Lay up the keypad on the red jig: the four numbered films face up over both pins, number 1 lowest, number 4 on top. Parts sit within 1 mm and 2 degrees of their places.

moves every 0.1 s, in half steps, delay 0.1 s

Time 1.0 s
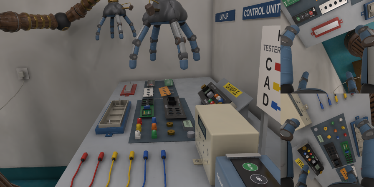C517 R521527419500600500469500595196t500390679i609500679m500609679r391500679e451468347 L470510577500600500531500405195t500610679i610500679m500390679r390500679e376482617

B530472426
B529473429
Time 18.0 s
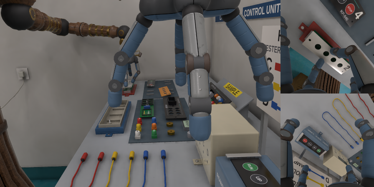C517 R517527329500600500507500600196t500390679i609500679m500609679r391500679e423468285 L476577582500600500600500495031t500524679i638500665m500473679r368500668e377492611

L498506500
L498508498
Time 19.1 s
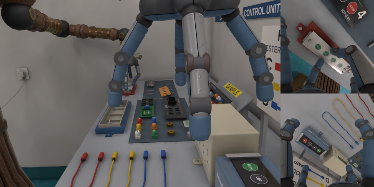C517 R517527329500600500507500600196t500390679i609500679m500609679r391500679e423468285 L476580582500600500600500495032t500525679i638500664m500474679r367500668e377494610

L498496498t500511500i507500494m500491500r488500490
L498494498m500492500
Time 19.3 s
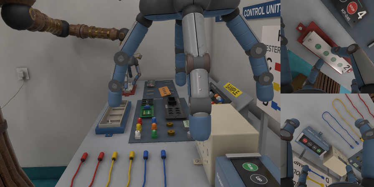C517 R517527329500600500507500600196t500390679i609500679m500609679r391500679e423468285 L476580582500600500600500495041t500530679i643500661m500470679r359500662e377494610

L498490498m500496500
L506478496i501500499
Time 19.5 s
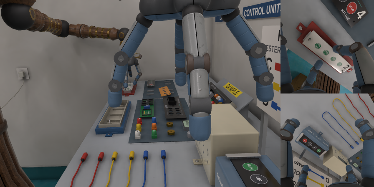C517 R517527329500600500507500600196t500390679i609500679m500609679r391500679e423468285 L476579582500600500600500495051t500536679i645500658m500465678r355500658e377493610

L517464491
L542462477e556480498
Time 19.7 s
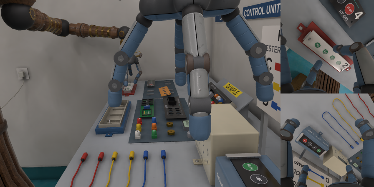C517 R517527329500600500507500600196t500390679i609500679m500609679r391500679e423468285 L477577581500600500600500495052t500536679i646500658m500465679r354500657e377493610

L566468465500498500500e578484494
L579482456500498496500e583496490
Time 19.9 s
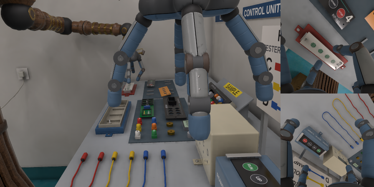C517 R517527329500600500508500600196t500390679i609500679m500609679r391500679e423468285 L483573578500600500600500495052t500536679i646500658m500465679r354500657e382490610

L585494454500496494500
L585498452499496492500
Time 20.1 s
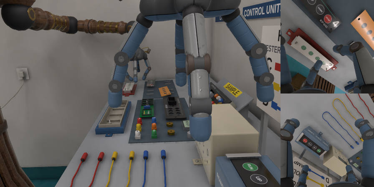C517 R518527329500600500507500600196t500390679i609500679m500609679r391500679e423469285 L493572573502600500600498497052t500536679i646500658m500465679r354500657e391489609

L585498452499496490500
L585498454499496488500e578510474
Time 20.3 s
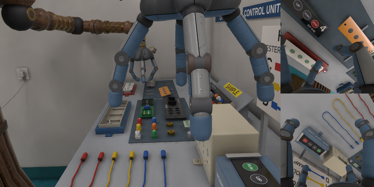C517 R518527329500600500507500600196t500390679i609500679m500609679r391500679e423469285 L503572568504600499600496498052t500536679i646500658m500465679r354500657e400491607

L587500453501496490500
L581508456501496492500
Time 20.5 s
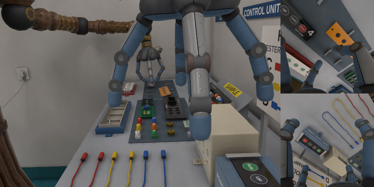C517 R517527329500600500507500600196t500390679i609500679m500609679r391500679e423468285 L513572563508600499600492500052t500536679i646500658m500465679r354500657e409492604

L573518460500498494500
L550524472
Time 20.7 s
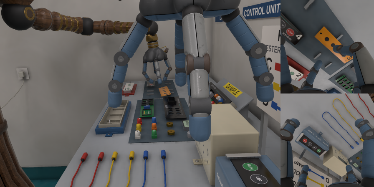C517 R517527329500600500507500600196t500390679i609500679m500609679r391500679e423468285 L522573558509600499600491502052t500536679i646500658m500465679r354500657e417493601

L525526484
L508516495
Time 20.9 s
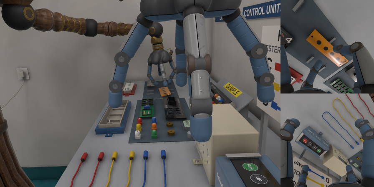C517 R518527329500600500507500600196t500390679i609500679m500609679r391500679e423468285 L527576555510600499600490502052t500536679i646500658m500465679r354500657e423496597

hold
hold
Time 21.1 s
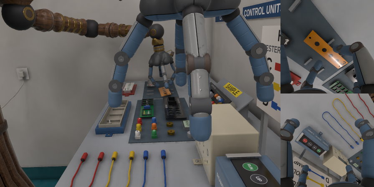C517 R517527329500600500507500600196t500390679i609500679m500609679r391500679e423468285 L528578555510599499599490501052t500536679i646500658m500465679r354500657e424497597

hold
hold
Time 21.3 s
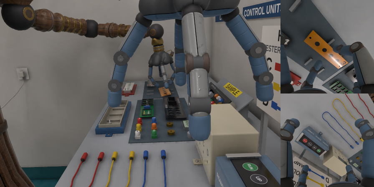C517 R517527329500600500507500600196t500390679i609500679m500609679r391500679e423468285 L528578555511599499599489501052t500536679i646500658m500465679r354500657e424497597

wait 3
L498498500
hold
hold
L496518498500498498500e502508498
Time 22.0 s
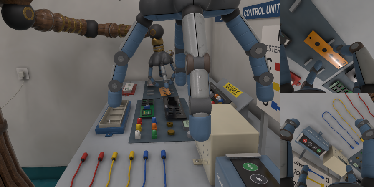C517 R517527329500600500507500600196t500390679i609500679m500609679r391500679e423468285 L528578555511599499599489501052t500536679i646500658m500465679r354500657e424497597

L494534498500498496500e496518498
L496532498500500496500e500520496
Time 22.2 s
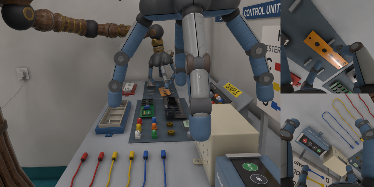C517 R517527329500600500507500600196t500390679i609500679m500609679r391500679e423468285 L527580555511599499599489502052t500536679i646500658m500465679r354500657e424498597

L496520498
L496510498
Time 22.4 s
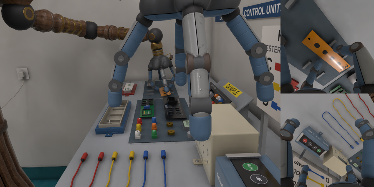C517 R517527329500600500507500600196t500390679i609500679m500609679r391500679e423468285 L527584555513599499599487502052t500536679i646500658m500465679r354500657e423500597

hold
Lm500499501
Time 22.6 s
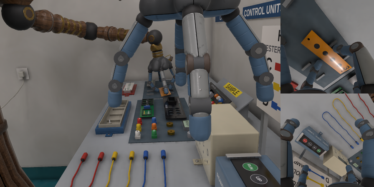C517 R517527329500600500507500600196t500390679i609500679m500609679r391500679e423468285 L527585555513599499599487502051t500536679i646500658m500465678r354500657e423501597

hold
Lt500498500m500501501
L500500500t500492500m500507501
L500502500t500488500m500511500
